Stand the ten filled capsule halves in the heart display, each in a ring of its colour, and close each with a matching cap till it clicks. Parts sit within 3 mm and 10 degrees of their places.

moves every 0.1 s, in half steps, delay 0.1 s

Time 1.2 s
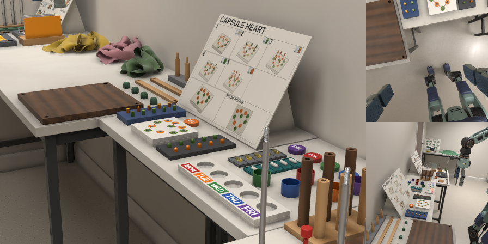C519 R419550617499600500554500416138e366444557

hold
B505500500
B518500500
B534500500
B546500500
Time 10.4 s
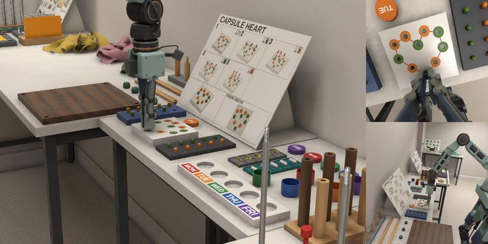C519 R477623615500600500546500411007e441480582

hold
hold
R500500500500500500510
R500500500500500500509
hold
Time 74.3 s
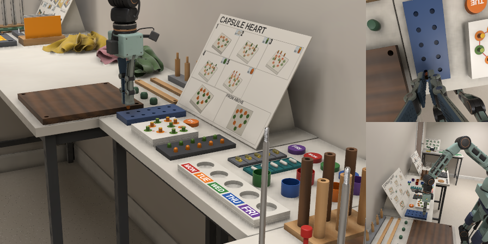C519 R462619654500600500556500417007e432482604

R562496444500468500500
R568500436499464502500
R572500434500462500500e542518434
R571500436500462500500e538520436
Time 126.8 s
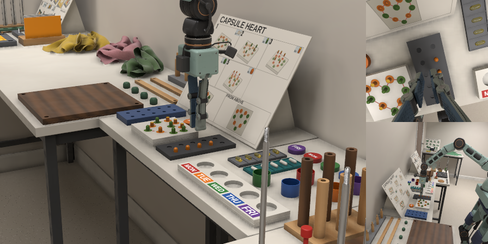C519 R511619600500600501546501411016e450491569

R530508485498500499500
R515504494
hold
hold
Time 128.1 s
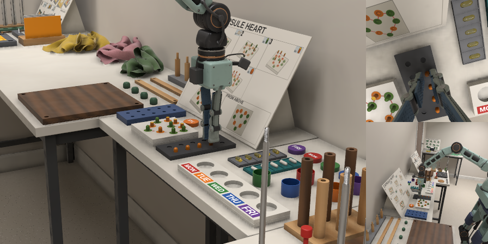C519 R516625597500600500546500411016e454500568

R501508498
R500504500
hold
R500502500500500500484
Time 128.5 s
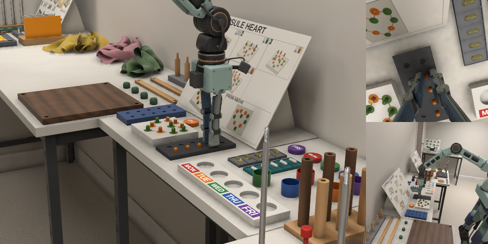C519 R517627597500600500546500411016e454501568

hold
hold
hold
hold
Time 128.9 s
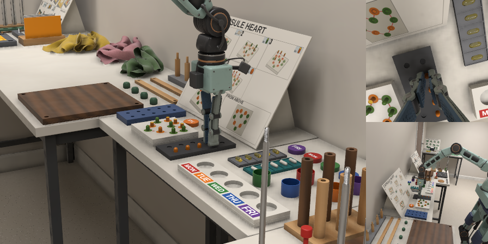C519 R517627597500600500546500411009e454501568

hold
R500492500e499498492
R499484502
R497474500
R492468507
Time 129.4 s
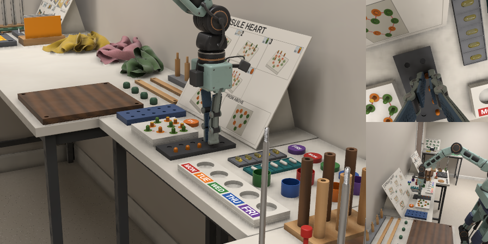C519 R517626597500600500546500411009e454501567

R476470517
R458476531
R438486546
R425494556
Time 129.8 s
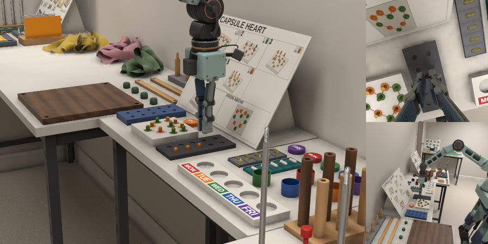C519 R512619600500600500546500411009e451493568

R420500559
R417502560
R420500559
R425500556
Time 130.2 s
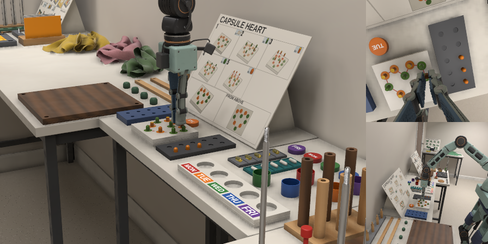C519 R494619613501600500546500411009e445485577

R437502545
R454504533
R475504519
R490502510
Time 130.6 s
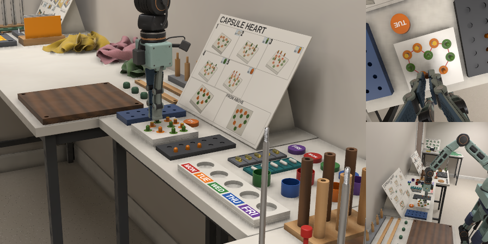C519 R481619623500600500546499411009e440481584

R495500503
hold
R500500500
hold
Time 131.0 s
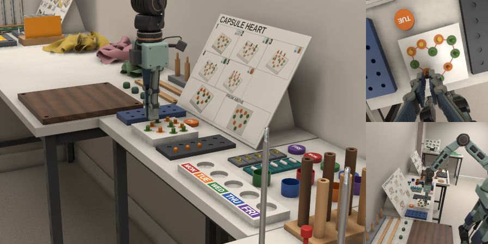C519 R479619624500600500546500411009e440480585

hold
R500504500
R500508500
R500510500
R500510500
hold
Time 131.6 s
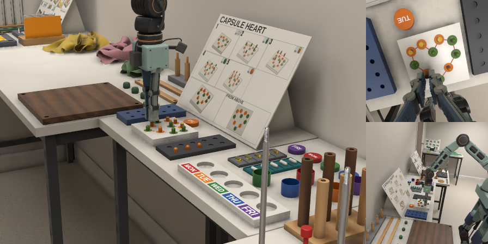C519 R479621624500600500546500411009e440481586

R500504500
hold
hold
hold
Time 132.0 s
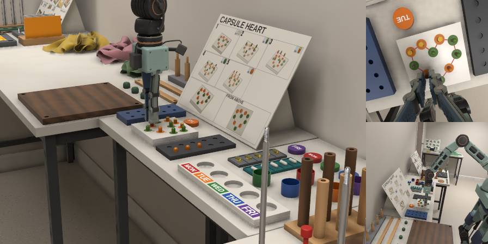C519 R479622624500600500546500411009e441482586

R500506500
R500512500
R500514500
R500514500
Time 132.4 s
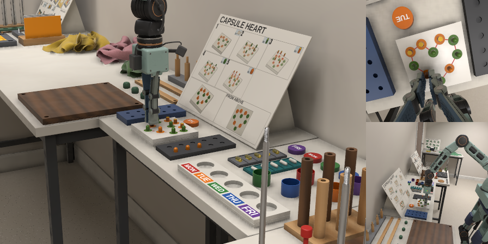C519 R479623624500600500546500411009e441483586

R498518499
R500518497
R500518497
hold
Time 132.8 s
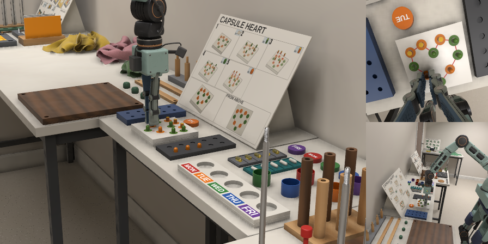C519 R479623624501600500546500411009e441483587

hold
hold
R498510499
R498504499e506502492
R498502499e505502491
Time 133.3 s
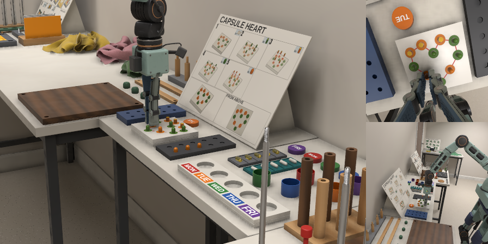C519 R479624624500600500546500411009e441483587

R501502498502500501510e502500497
R500500500500500500506
R500500500
hold
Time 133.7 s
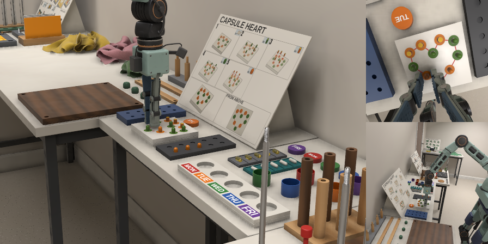C519 R479624624500600500546500411016e442483586

hold
hold
hold
hold
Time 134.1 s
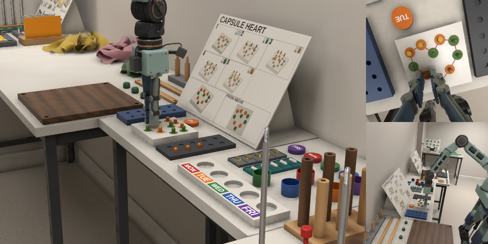C519 R479624624500600500546500411016e442483586

hold
hold
hold
hold
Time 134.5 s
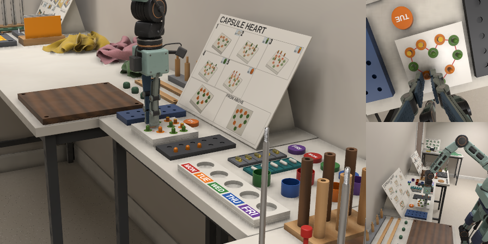C519 R479624624500600500546500411016e442483586

hold
hold
hold
hold
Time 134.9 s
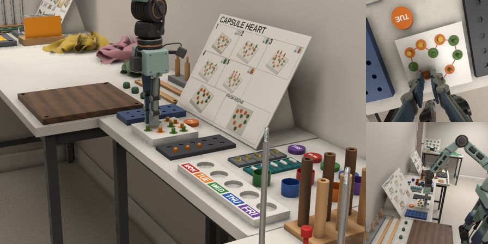C519 R479624624500600500546500411016e442483586

hold
R500494500
R500486500
R501480498
R505478494
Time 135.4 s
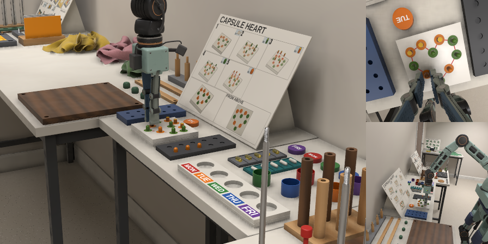C519 R479622624500600500546500411016e441482586

R518482481
R534488466
R551494448
R562498437
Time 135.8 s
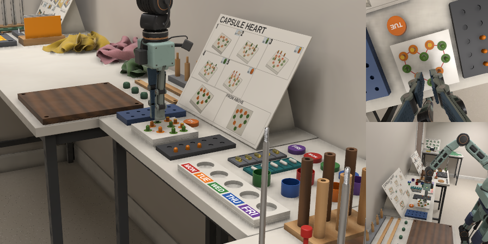C519 R483618620500600500546500411016e441480582

R564500431e525524446
R566502432
R565502434
R559504437
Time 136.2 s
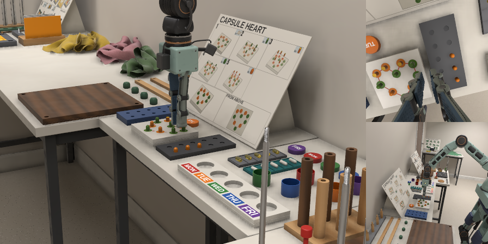C519 R497618606500600500546500411016e446485571

R548506452
R537508463
R520508478
R510506490
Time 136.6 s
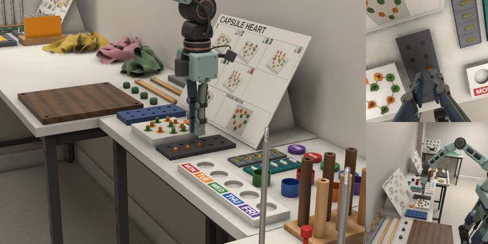C519 R509620594500600500546500411016e450490564

R504504498
hold
hold
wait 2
R500508500
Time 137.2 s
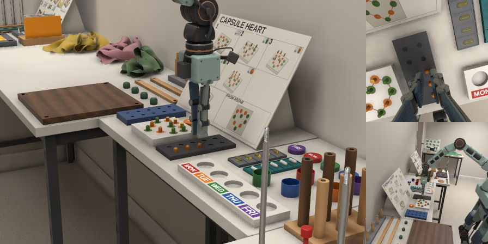C519 R509620593500600500546500411016e450491564

R500516500
R500524500
R500524500
R498522499
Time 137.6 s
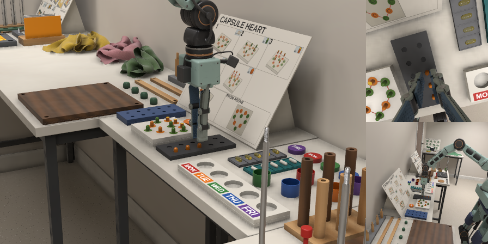C519 R509623593500600500546500411016e451493564

R500516500
R500508500
R500504500
hold
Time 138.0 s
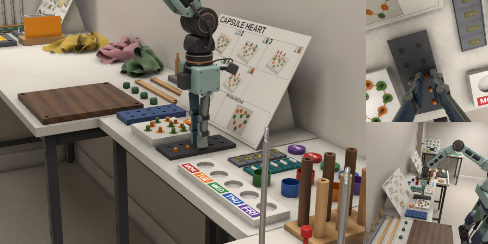C519 R509627593500600500546500411015e452496565

hold
R500500500500500500484
hold
hold
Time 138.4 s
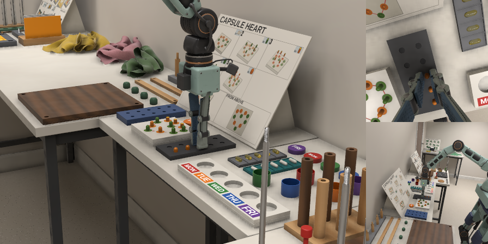C519 R509627593500600500546500411014e452496565

hold
hold
hold
R500492500
R500484500
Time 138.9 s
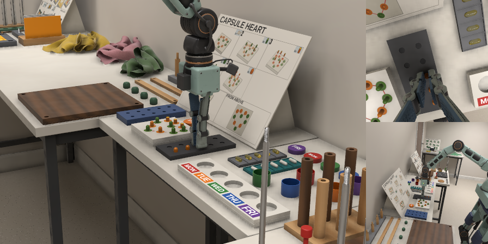C519 R509627593500600500546500411009e452496565

R499474502
R497470508500504500500
R489470527500512500500
R477474548500520503500
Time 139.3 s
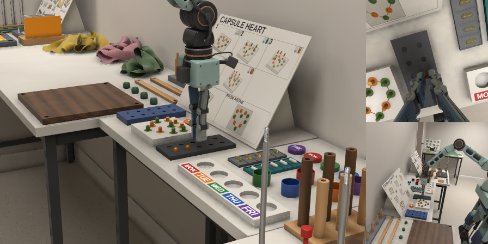C519 R509622594501600500545500411009e451492565

R467486571499528502500
R460496586500534500500
R458500592500538500500
R457500593500538500500
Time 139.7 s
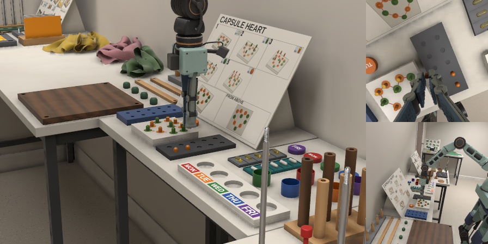C519 R502619608500600500526500404009e447488575

R457500591501538498500e481496559
R460500583501536498500e481496554
R467502571502530501500
R475504554502522501500
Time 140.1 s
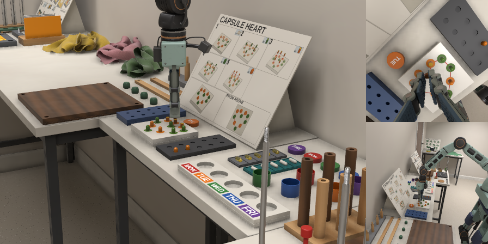C519 R493619627501600500498500400009e443487589

R486504530500512500500
R494502513500506500500
hold
R499500502
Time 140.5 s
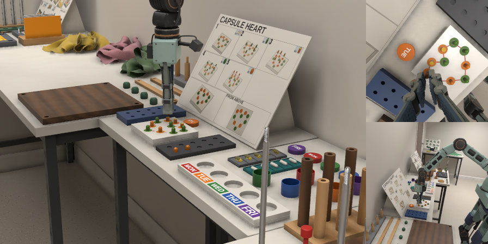C519 R490619635500600500487500401009e441488595

hold
hold
hold
R500506497
R498510496
